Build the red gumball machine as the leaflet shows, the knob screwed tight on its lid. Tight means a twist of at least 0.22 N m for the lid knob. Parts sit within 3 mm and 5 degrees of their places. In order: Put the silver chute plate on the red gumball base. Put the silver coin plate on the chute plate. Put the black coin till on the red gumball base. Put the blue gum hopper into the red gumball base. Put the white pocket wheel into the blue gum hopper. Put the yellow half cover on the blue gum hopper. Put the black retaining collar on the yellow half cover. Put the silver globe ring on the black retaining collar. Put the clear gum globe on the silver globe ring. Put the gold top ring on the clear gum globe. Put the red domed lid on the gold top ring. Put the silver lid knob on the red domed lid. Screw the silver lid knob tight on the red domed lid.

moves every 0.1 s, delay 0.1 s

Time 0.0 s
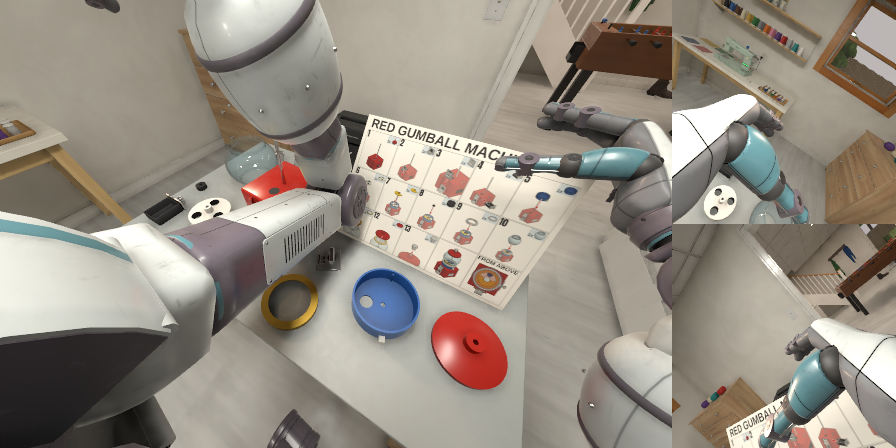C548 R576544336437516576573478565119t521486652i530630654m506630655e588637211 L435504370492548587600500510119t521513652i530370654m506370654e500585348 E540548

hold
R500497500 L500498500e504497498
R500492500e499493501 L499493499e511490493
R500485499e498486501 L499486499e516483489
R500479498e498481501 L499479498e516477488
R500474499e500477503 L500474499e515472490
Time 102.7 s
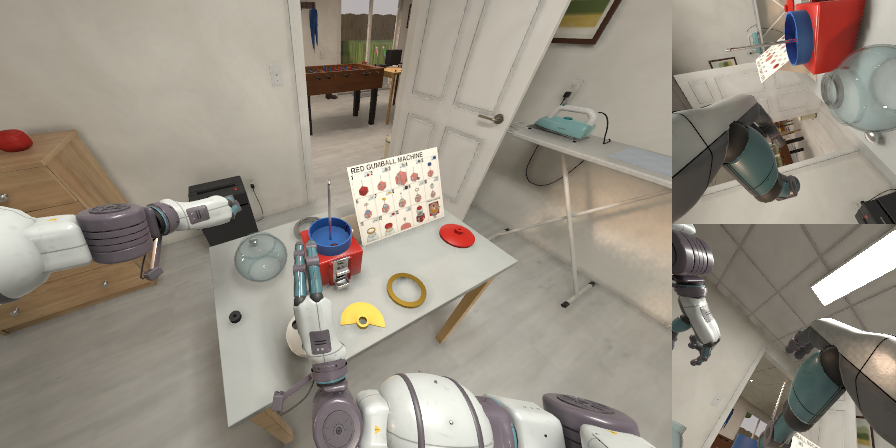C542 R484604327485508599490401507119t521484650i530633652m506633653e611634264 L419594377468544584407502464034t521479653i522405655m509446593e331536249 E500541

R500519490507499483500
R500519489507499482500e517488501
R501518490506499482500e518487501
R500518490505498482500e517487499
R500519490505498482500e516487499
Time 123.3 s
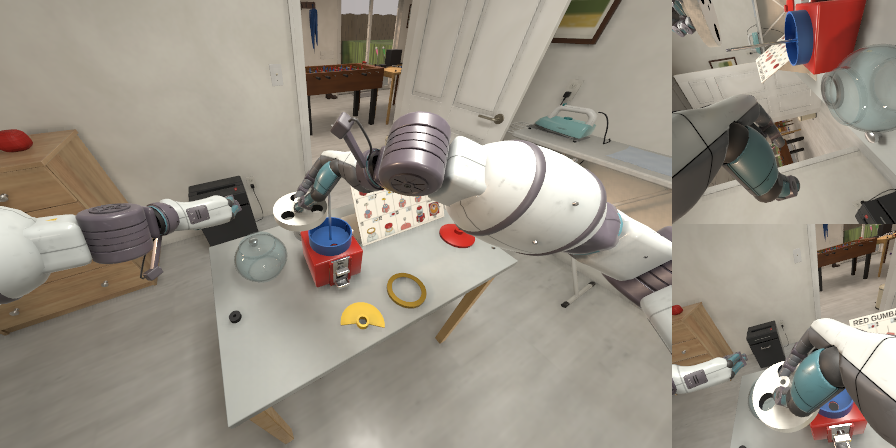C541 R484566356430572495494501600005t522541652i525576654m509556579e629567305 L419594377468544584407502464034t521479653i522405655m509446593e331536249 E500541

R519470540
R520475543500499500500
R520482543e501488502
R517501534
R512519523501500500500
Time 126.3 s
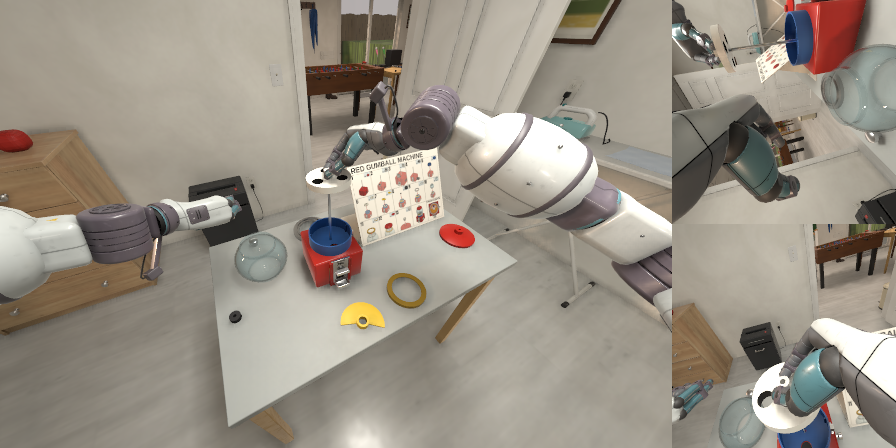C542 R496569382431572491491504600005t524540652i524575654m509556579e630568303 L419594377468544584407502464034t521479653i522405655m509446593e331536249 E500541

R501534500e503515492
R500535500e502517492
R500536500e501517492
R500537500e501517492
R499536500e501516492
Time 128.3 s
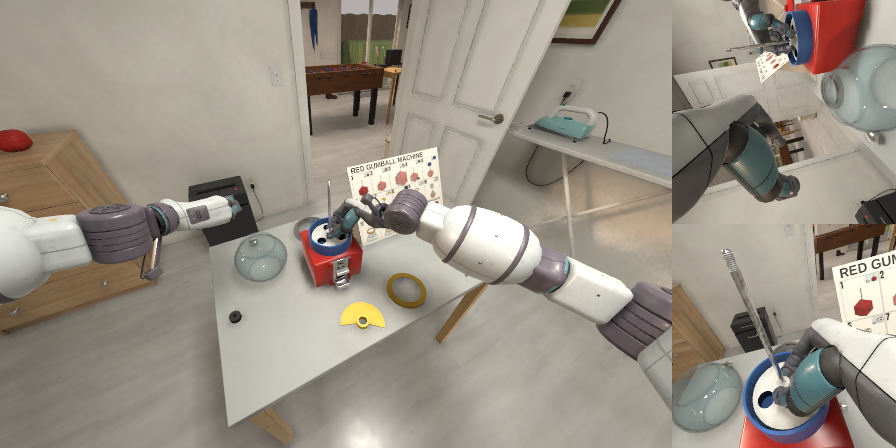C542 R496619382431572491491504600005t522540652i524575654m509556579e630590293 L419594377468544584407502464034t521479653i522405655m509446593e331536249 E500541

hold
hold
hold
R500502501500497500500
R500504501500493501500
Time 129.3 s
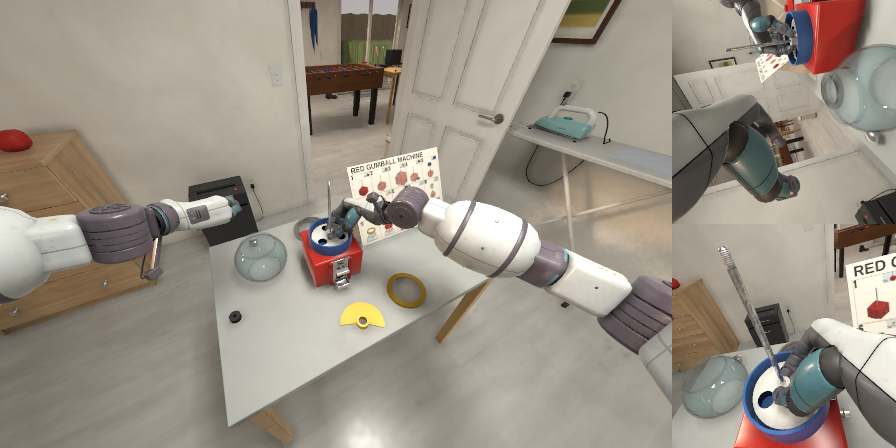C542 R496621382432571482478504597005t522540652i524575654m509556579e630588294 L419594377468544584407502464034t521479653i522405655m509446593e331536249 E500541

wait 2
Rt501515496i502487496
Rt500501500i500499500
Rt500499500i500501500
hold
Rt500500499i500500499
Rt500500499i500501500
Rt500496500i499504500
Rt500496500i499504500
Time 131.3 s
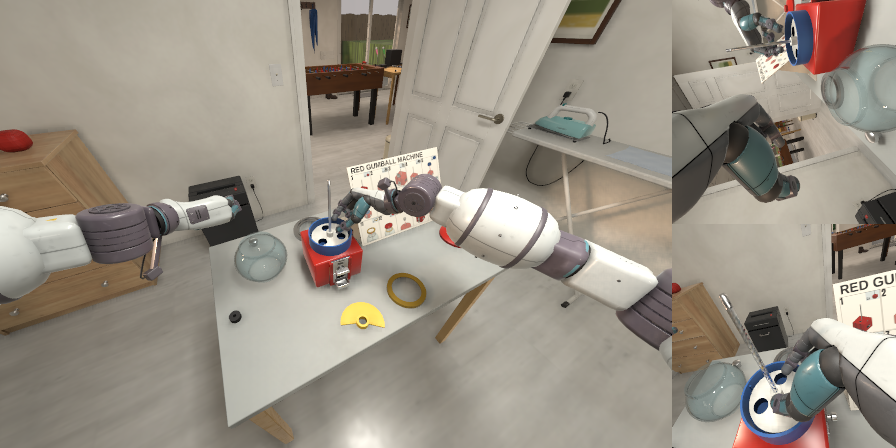C541 R502613383432571482478503598019t521530653i523587655m509553591e634583294 L419594377468544584407502464034t521479653i522405655m509446593e331536249 E500541

hold
Rt500498500i499502500
Rt500489502i499512502
Rt500475502i499526502
Rt500465500i499537499
Rt501471498i500527497
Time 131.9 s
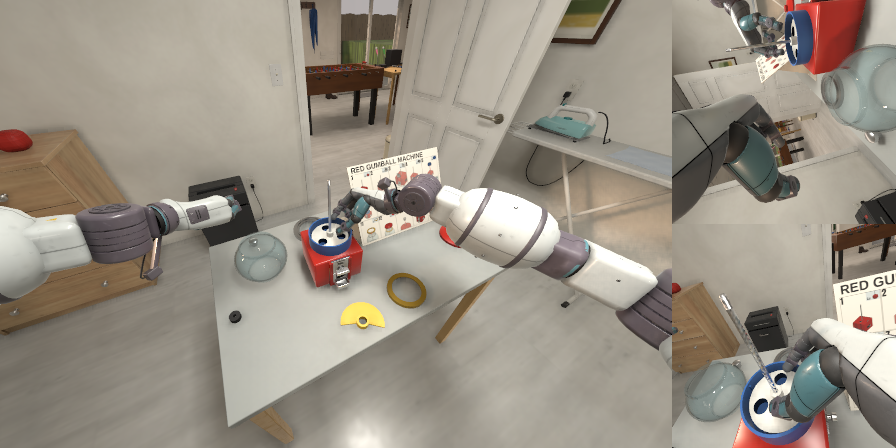C542 R502613383432571482478503598045t521514655i521605657m509554593e634583294 L419594377468544584407502464034t521479653i522405655m509446593e331536249 E500541

Rt500478496i500518496
hold
hold
hold
hold
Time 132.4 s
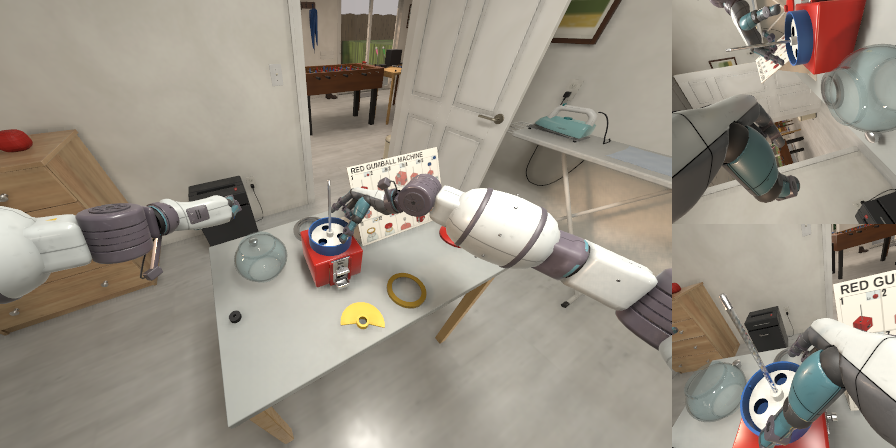C542 R502613383432571482478503598085t521486652i521629653m509554593e634583294 L419594377468544584407502464034t521479653i522405655m509446593e331536249 E500541

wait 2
R501500499t500503501i500496501
R506497491501495499500t500510502i500490502
R512494482501490499500t500513502i500488502
R521489476501486499500t500514501i500488501
R529486474502483499500t500511500i500489500
R533486473502482499500t500510500i500490500
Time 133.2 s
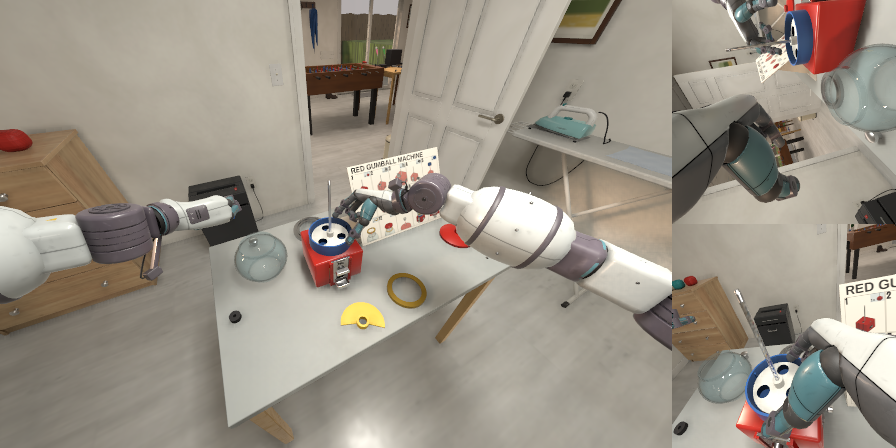C542 R509609375437573473463502593063t521501654i521615655m509554593e641579288 L419594377468544584407502464034t521479653i522405655m509446593e331536249 E500541

R533491471501481499500t500509500i500490498
R530499469501480499500t500509496i500490492e514495483
R525509468501480499500t501510490i502489486
R517520467501481499500t502509486i503490483
R510529468501481499500t502508486i502497492
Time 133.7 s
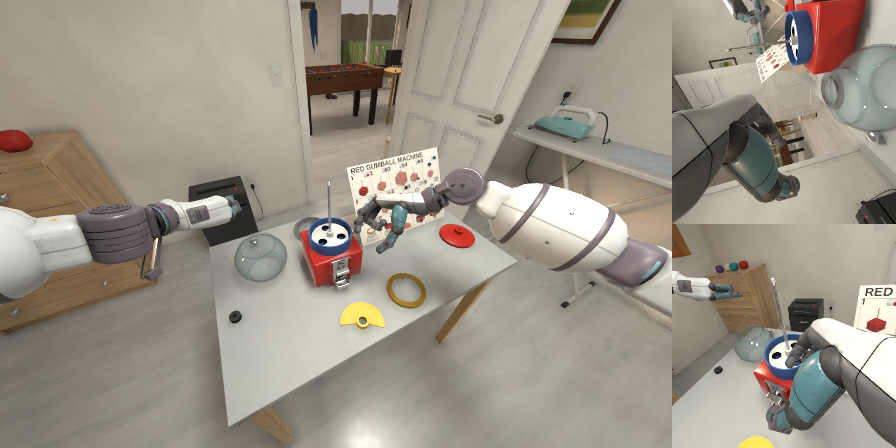C541 R524609358450575457434499575039t522516648i523596644m509554593e648578279 L419594377468544584407502464034t521479653i522405655m509446593e331536249 E500541

R502534470501481498500t501505490i501497494
R497536473501481498500t501505493
R492538474502480499500e488515508
R490539475502481499500t501502498
R488539477502481498500t500500499
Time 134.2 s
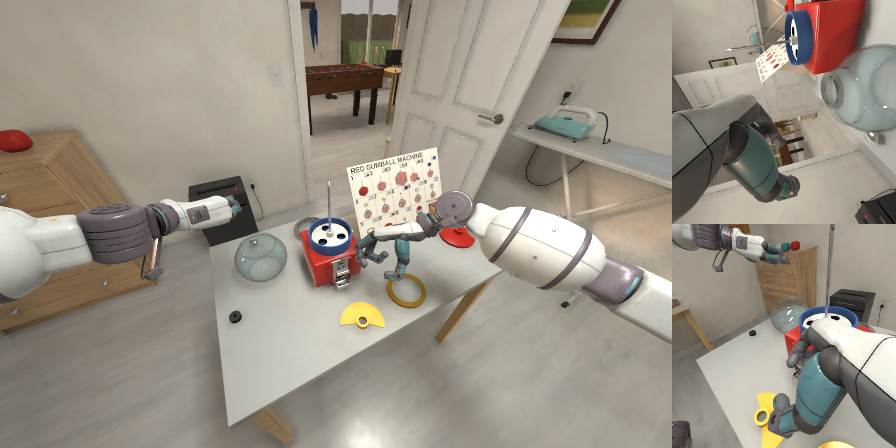C542 R525628342469578446412499548028t524525634i524592635m509554593e643587280 L419594377468544584407502464034t521479653i522405655m509446593e331536249 E500541

R488539479502481498500
R487539480502482498500
R488538482501483498500e479516514
R490531486501486499500e482512512
R494523491501490499500
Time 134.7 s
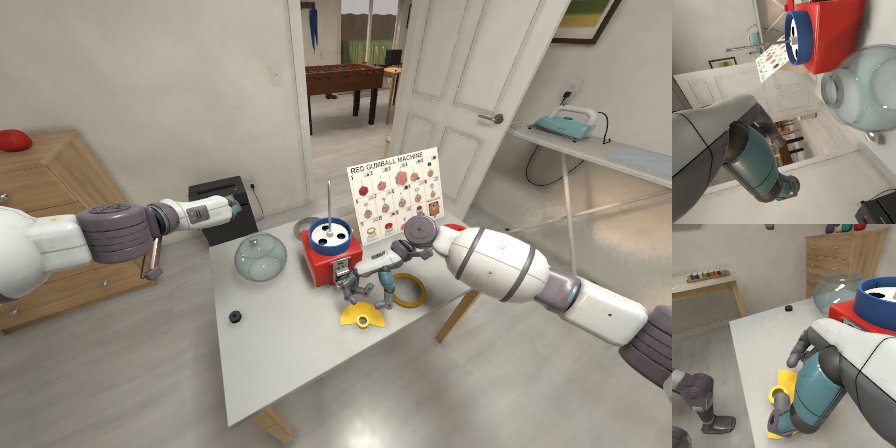C542 R519649330490580441401500517028t524525633i524592635m509554593e632596286 L419594377468544584407502463034t521479653i522405655m509446593e331536249 E500541

R498512496501494499500
R499504499
R500500500
hold
hold
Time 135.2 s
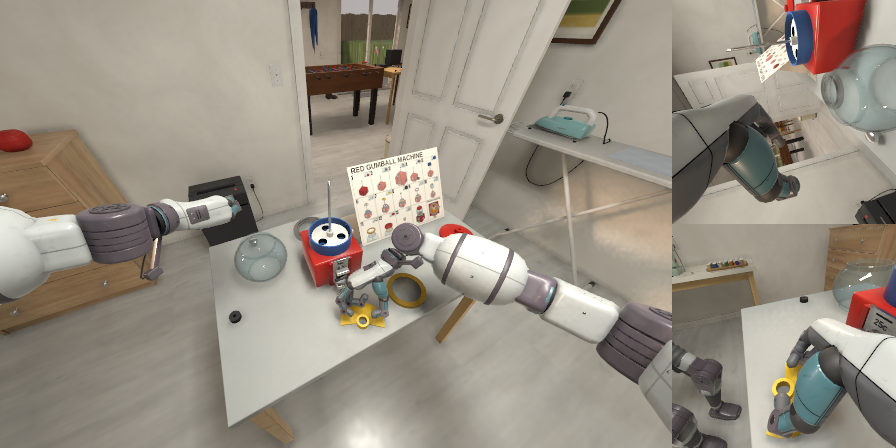C542 R518654329495581441400501509028t524525633i524592635m509554593e630598288 L419594377468544584407502464034t521479653i522405655m509446593e331536249 E500541

hold
R501507497
R501515495
R501517495
R500513496
R500507498
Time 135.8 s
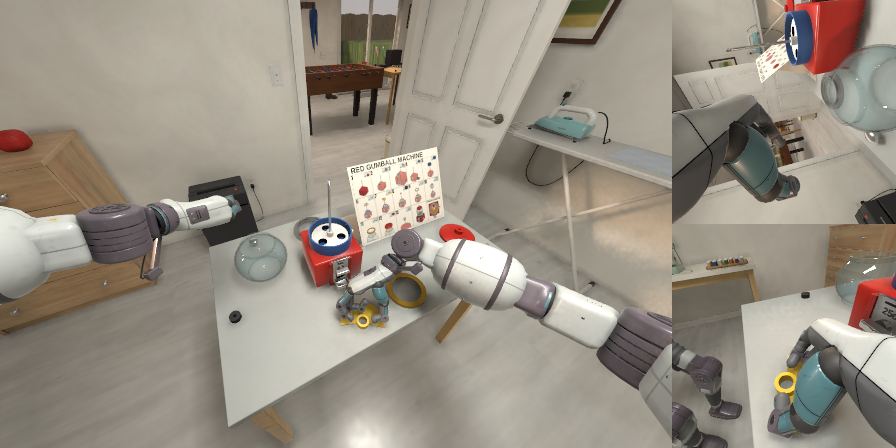C542 R519659327495581441400501509028t524525633i524592635m509554593e630600286 L419594377468544584407502464034t521479653i522405655m509446593e331536249 E500541

hold
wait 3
R500501500t500502501i500499501
Rt500505500i501496500
hold
Rt500504500i501495500
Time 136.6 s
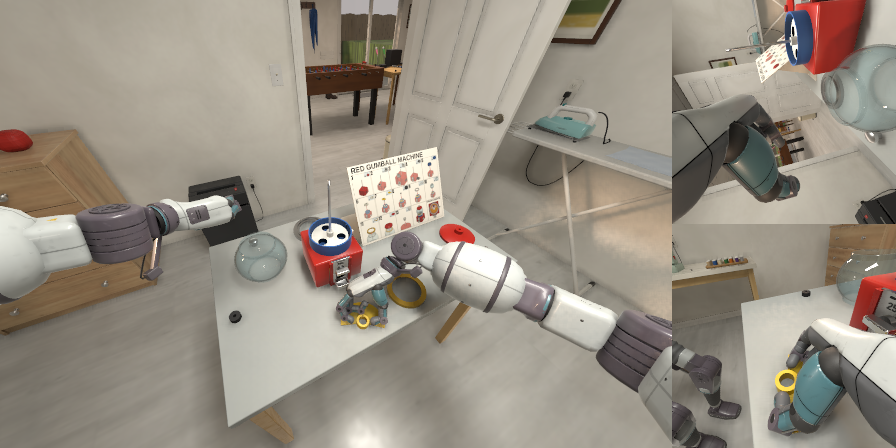C541 R518660327495581441400501509023t525528633i525588635m509554593e630600286 L419594377468544584407502464034t521479653i522405655m509446593e331536249 E500541

Rt499503500i500496500
R500500500i500496500
Rt499503500i500496500
Rt500499500i500499500
Rt500503499i500496499m500500498
Rt500505498i501494498m500499496
Rt500503499i500497499
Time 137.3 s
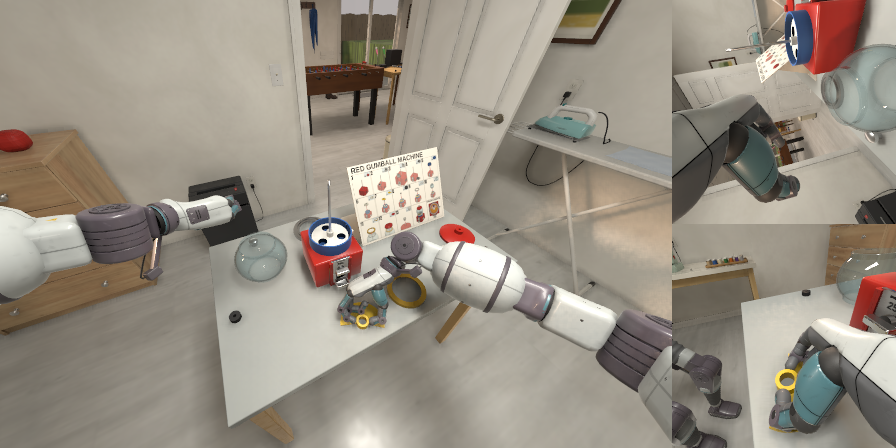C542 R518660327495581441400501509018t524531633i526583635m509554592e630600286 L419594377468544584407502464034t521479653i522405655m509446593e331536249 E500541

Rt500504499i501495499m500500496
Rm500500496
Rm500500496
Rm500500496
R500499500
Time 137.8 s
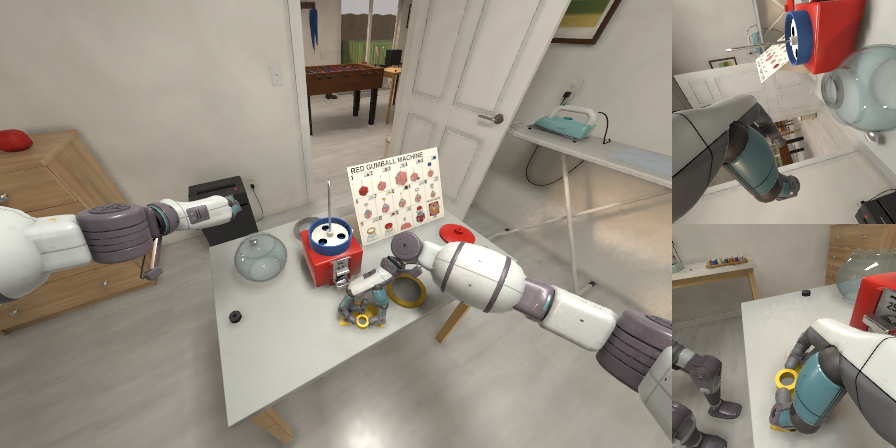C541 R518660327495581441400501509016t524532633i526583635m509554585e630600286 L419594377468544584407502464034t521479653i522405655m509446593e331536249 E500541

R501490500500501500500m500500496
R501479500500504500500
R503472503500510500500e517485493
R505471505500515500500m500501498
R507471508500518500500
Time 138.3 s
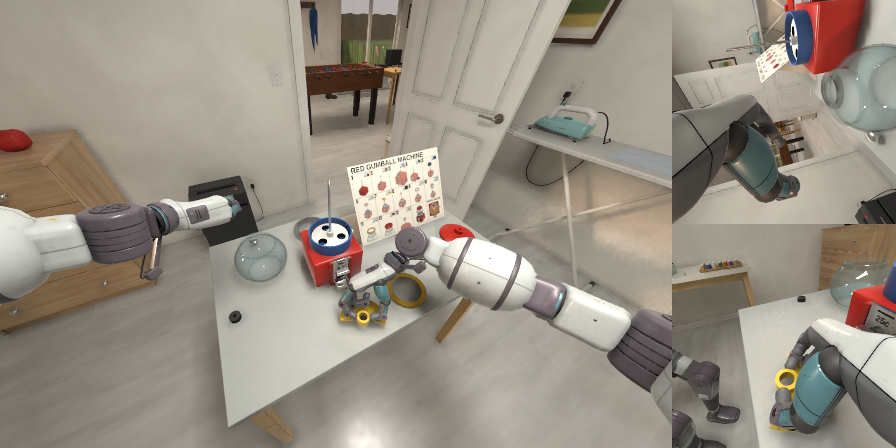C542 R519650328489581442402501520016t524532633i526583636m509554581e637595283 L419594377468544584407502464034t521479653i522405655m509446593e331536249 E500541

R507471510500519501500t501504498i501493497m500502498
R507471512500519501500t501505498i501492497
R506472512500519501500t500506498
R505472512500519500500t500507498i501491497e519480486
R505472512500519500500t500508497i502490496
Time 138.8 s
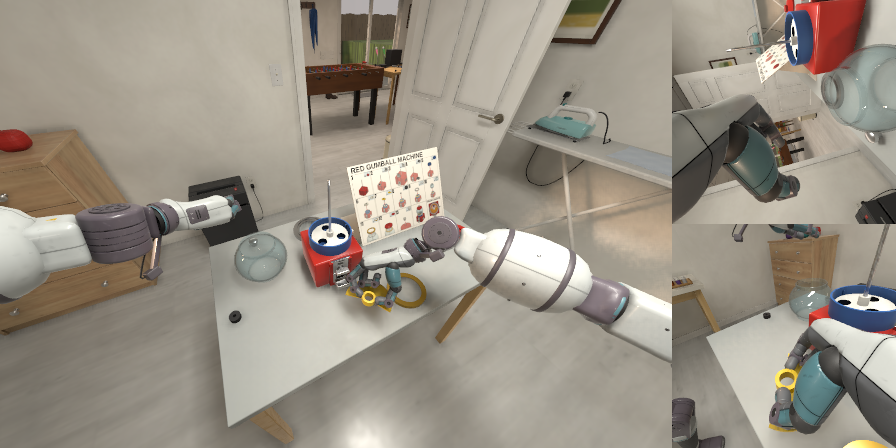C542 R522635334470581450415501552017t525532633i526583635m509556579e647586275 L419594377468544584407502464034t521479653i522405655m509446593e331536249 E500541

R505472512500519501500
R504473512500519501500
R503472513500519500500
R502472513500519500500
R502473513500520500500
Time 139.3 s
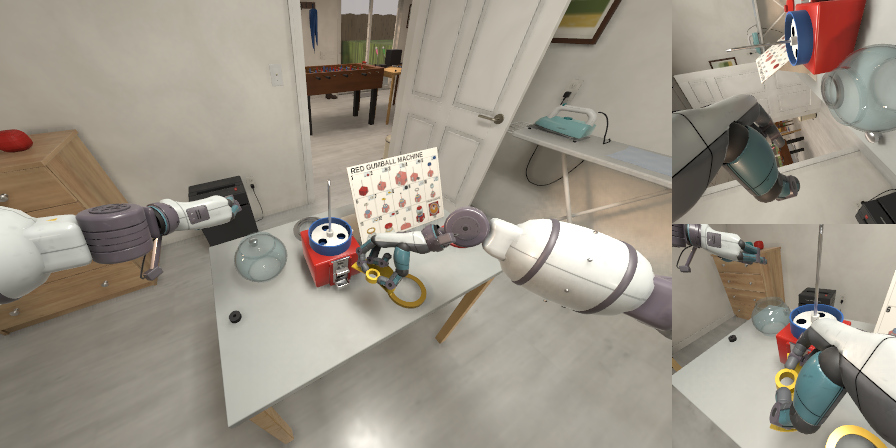C541 R523620342454581463438501579017t525532633i526583635m509556579e654577269 L419594377468544584407502464034t521479653i522405655m509446593e331536249 E500541

R501472513500520500500
R501472512500519500500
R499472512501519500500e503489501
R498473513501519500500
R498473513500519500500
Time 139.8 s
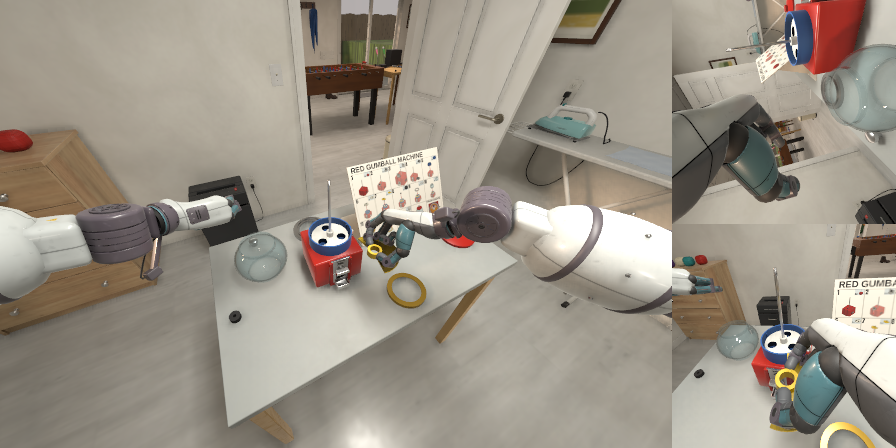C541 R523605349444581482470501596017t525532633i526583635m509556579e656571269 L419594377468544584407502464034t521479653i522405655m509446593e331536249 E500541

R497473513500519501500
R496473513500519500500
R495473513500519500500
R494473513500519500500
R493474513500519500500e482499528
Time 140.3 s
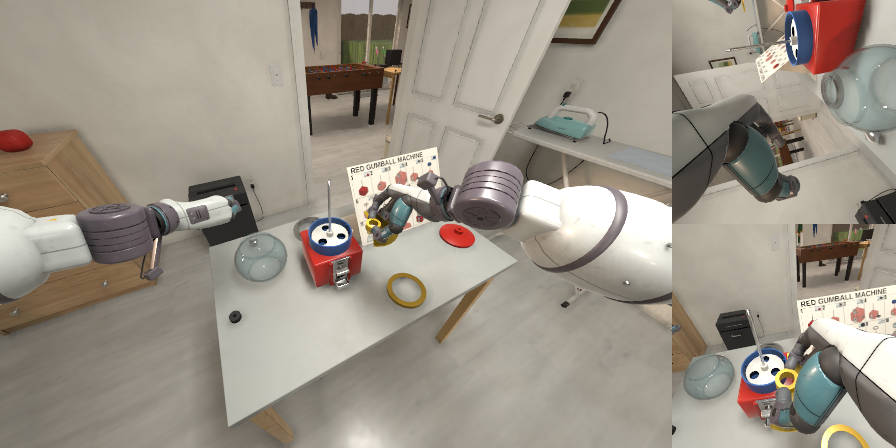C541 R521590358441580503506501600017t525532633i526583635m509556579e651572277 L419594377468544584407502464034t521479653i522405655m509446593e331536249 E500541

R492474513500519499500
R491475514500519499500
R489475514499519499500
R488475514499520499500
R487476513500520499500
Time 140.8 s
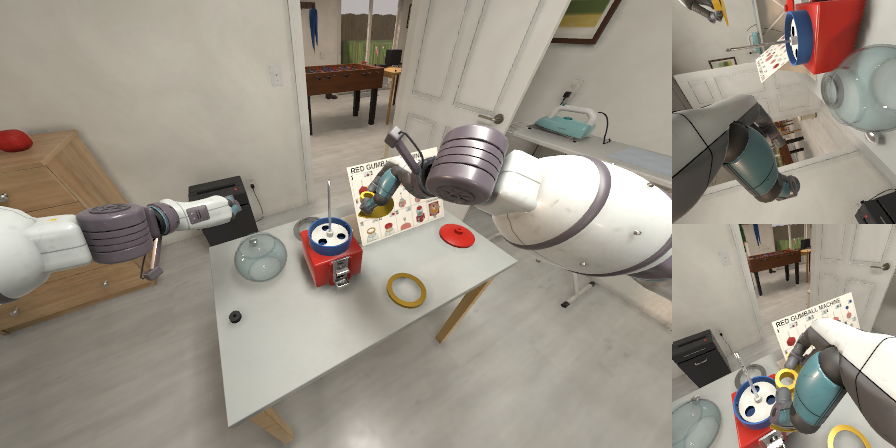C541 R517575366445580523540501592017t525532633i526583635m509556579e637571296 L419594377468544584407502463034t521479653i522405655m509446593e331536249 E500541

R485477514500519499500e460489541
R484478514499519499500e457486541
R482479514499519499500e455480540
R479482514499519499500e456468538
R476484514499519499500e457457535
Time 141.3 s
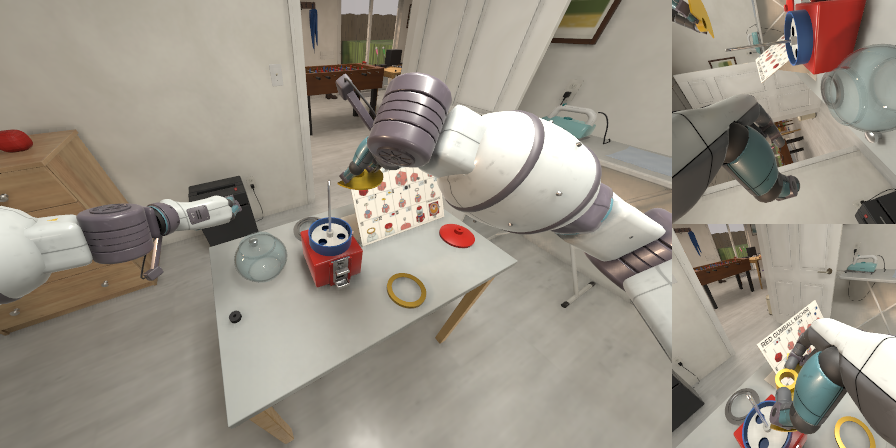C542 R509563374456580541570502572017t525532633i526583635m509556579e616561316 L419594377468544584407502463034t521479653i522405655m509446593e331536249 E500541

R474488514499519499500e456453531
R473497512499519499500e460442525
R474506510500518499500e461436519
R481516507500516499500e466449513
R490524503499514499500e475467508
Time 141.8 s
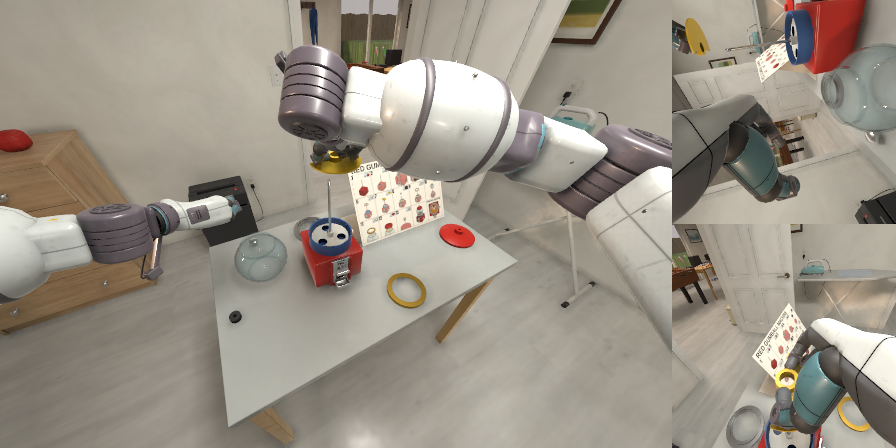C542 R497561381473580553590501544017t525532633i526583635m509556579e595533328 L419594377468544584407502463034t521479653i522405655m509446593e331536249 E500541

R497526501499509500500e486487504
R500523500
R500516499t501506498i501491496
Rt501503499i500494497
Rt501502500i500495498
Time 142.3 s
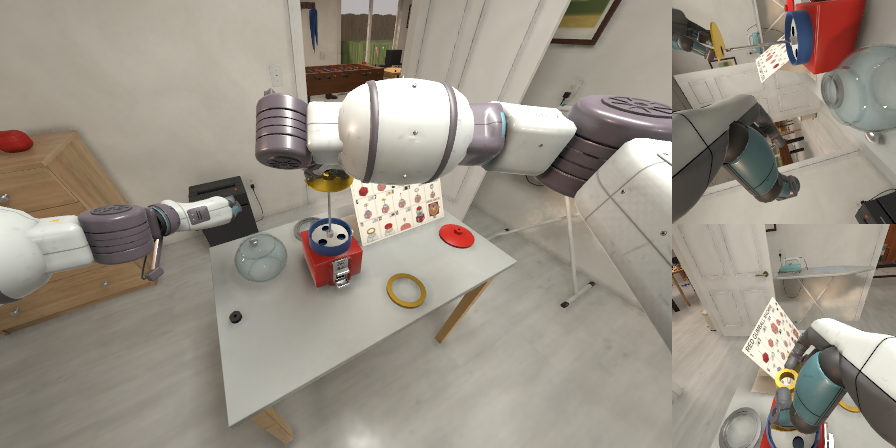C542 R495573382479581555594501534017t525532633i526583635m509556579e591533330 L419595378468544584407502464034t521479653i522405655m509446593e331536249 E500541

hold
R500500500
hold
hold
hold
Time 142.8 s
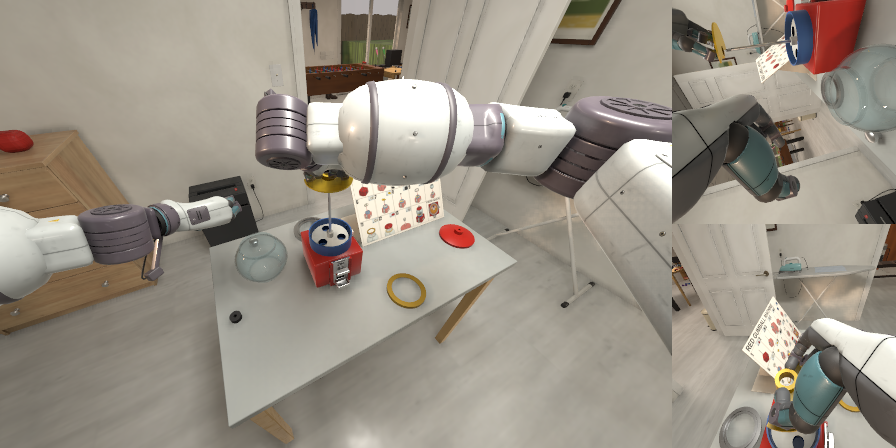C542 R495573382479581555594501534018t526532634i526583635m509556579e591533330 L419595378468544584407502464034t521479653i522405655m509446593e331536249 E500541

R500508501497498499500
R500517502495496498500
R501529502e503511500
R501537501499499500500e503516500
R500541500e499521501
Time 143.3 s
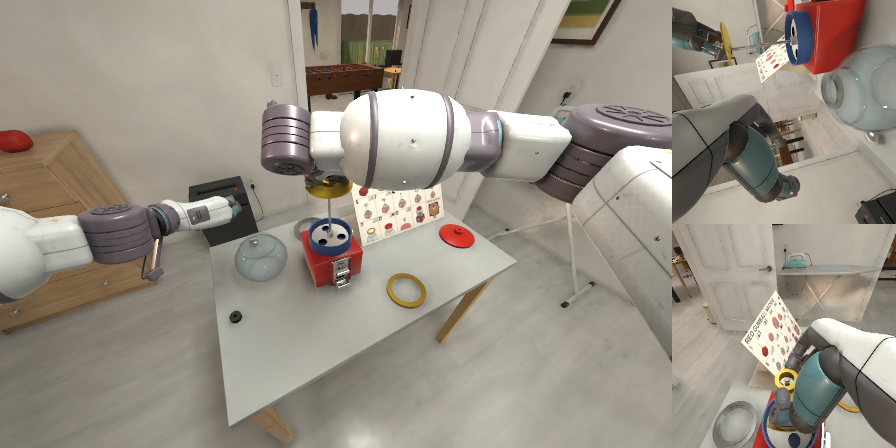C541 R495582382479584551593501537018t526532634i526583635m509556579e592537330 L419594377468544584407502464034t521479653i522405655m509446593e331536249 E500541

R499541500e500522500
R500543500e499523500
R500541500e498520500
R500543499e497523500
R500539500t499504498e498521499
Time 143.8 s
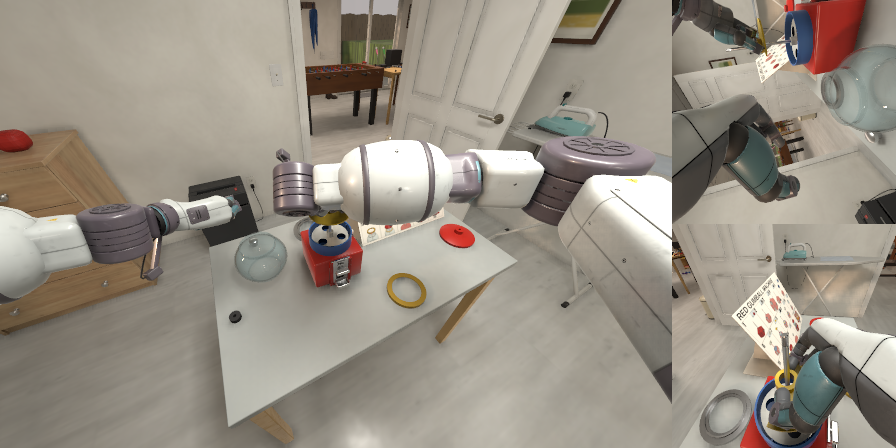C542 R495606382479584550593501537018t526532634i526583635m509556579e591549330 L419594377468544584407502464034t521479653i522405655m509446593e331536249 E500541

R500533500t499503498e498517499
R500524500t499504498
R500513500t500503499
hold
hold
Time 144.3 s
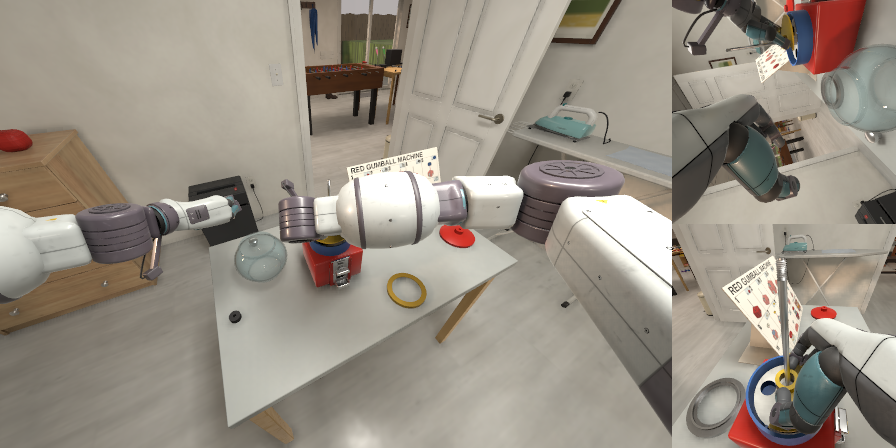C542 R495617382478584551593501537017t525532633i526583635m509556579e591555329 L419594377468544584407502464034t521479653i522405655m509446593e331536249 E500541

hold
R500503499500502500500
R500506499500503500500
R500507500499503500500
R500506500
